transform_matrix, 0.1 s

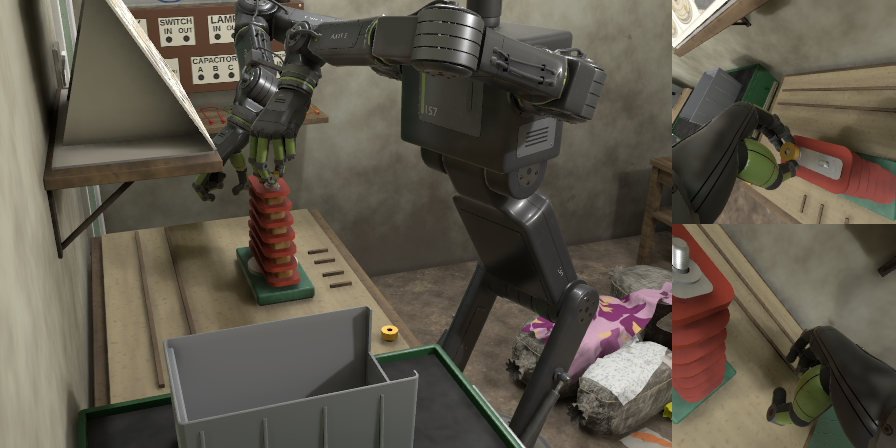R 475 -218 119, 0 -1 -100, 100 0 0, 23, tips 17 20 106, 17 73 107, 6 44 74, -10 40 66, -22 39 59. L 472 -42 219, -1 0 -100, -91 -41 1, 18, tips 15 -29 124, 24 -63 126, 6 -61 124, -9 -40 61, -21 -39 55. Base. Camera 1092 956 630, -55 -73 -40, -80 61 -1
right matrix: -0.002 1.000 0.003 0.475 1.000 0.002 -0.008 -0.218 -0.008 0.003 -1.000 0.119; gripper: 0.023; thumb: 0.017 0.020 0.106; index: 0.017 0.073 0.107; middle: 0.006 0.044 0.074; ring: -0.010 0.040 0.066; little: -0.022 0.039 0.059
left matrix: 0.409 -0.913 -0.007 0.472 -0.913 -0.409 0.001 -0.042 -0.003 0.006 -1.000 0.219; gripper: 0.018; thumb: 0.015 -0.029 0.124; index: 0.024 -0.063 0.126; middle: 0.006 -0.061 0.124; ring: -0.009 -0.040 0.061; little: -0.021 -0.039 0.055
base: 0.000 0.000 0.000

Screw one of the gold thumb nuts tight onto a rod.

right matrix: -0.001 1.000 0.003 0.475 1.000 0.001 -0.008 -0.218 -0.008 0.003 -1.000 0.118; thumb: 0.016 0.020 0.106; little: -0.021 0.039 0.059
left matrix: -0.015 -1.000 -0.007 0.472 -1.000 0.015 0.004 -0.042 -0.004 0.007 -1.000 0.219; gripper: 0.003; thumb: 0.016 -0.044 0.120; index: 0.022 -0.052 0.123; middle: 0.006 -0.057 0.122; ring: -0.009 -0.040 0.058; little: -0.021 -0.039 0.054
